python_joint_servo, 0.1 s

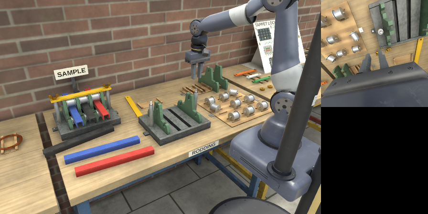R joints -16 23 87 0 70 17, 464 119 194, 0 0 -100, 1 100 0, 24. Torso joints 484. Base. Camera -373 806 633, 75 -44 -50, -51 -86 0
arm.servo_j([-0.285, 0.403, 1.515, 0.004, 1.226, 0.289])
arm.gripper.move(0.024)
torso.move(0.484)
base.move(0.000, 0.000, 0.000)

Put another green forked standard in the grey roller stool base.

arm.servo_j([-0.175, 0.459, 1.450, -0.001, 1.233, 0.181])
